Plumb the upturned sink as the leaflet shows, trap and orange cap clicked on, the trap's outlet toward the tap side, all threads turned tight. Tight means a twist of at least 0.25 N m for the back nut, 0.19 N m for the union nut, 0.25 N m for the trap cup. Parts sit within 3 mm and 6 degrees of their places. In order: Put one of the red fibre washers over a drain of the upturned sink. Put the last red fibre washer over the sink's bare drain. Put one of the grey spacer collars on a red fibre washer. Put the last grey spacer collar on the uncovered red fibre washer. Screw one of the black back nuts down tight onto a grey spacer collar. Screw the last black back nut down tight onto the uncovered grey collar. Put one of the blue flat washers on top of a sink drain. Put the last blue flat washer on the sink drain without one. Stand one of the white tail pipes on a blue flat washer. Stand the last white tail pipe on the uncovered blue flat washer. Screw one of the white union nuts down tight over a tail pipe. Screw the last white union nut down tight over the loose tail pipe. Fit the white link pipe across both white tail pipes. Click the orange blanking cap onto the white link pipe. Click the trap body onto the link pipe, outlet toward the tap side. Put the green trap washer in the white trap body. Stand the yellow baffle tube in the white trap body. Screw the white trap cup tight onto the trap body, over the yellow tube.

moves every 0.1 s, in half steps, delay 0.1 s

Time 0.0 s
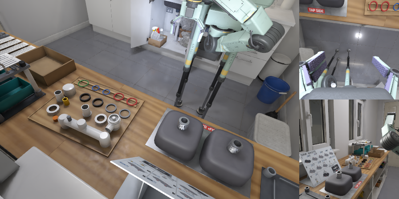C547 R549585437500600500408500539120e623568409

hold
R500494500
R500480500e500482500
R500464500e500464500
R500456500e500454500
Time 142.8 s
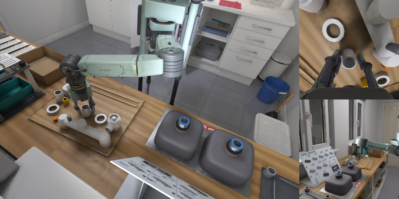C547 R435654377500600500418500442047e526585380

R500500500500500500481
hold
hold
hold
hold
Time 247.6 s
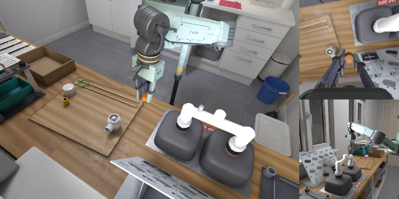C547 R507601352500600500579500439022e576566405

R618468482501488498500e538486548
R621476482501488498500
R618486482498488499500
R609502483498488499500
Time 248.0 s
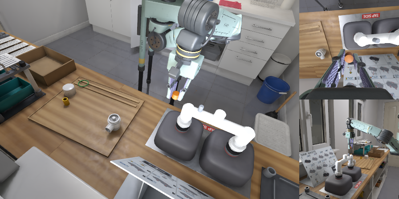C547 R532594348499600500584501447022e585564415

R588516486498490499500
R559518490501494498500
R535516493
R515508497
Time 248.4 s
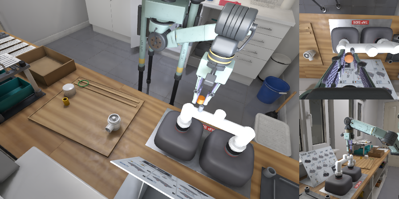C547 R552596345500600500588501453022e591568420

hold
R500500500
hold
hold
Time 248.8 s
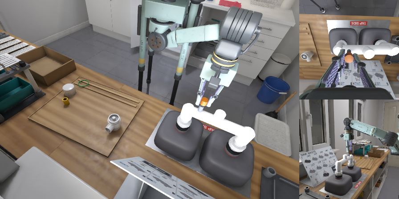C547 R554597345500600500588500453022e591568421

R498508499
R498516499
R498520499
R500518500
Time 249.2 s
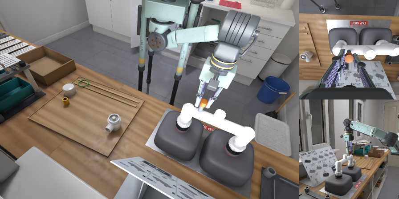C547 R553599345500600500588500453022e592568420

R500516500
R500514500
R500514500
R500514500
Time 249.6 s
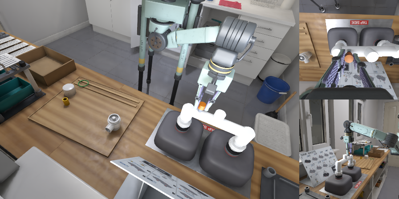C547 R553602345500600500588500453022e593570421

hold
hold
hold
R500506500
R500510500
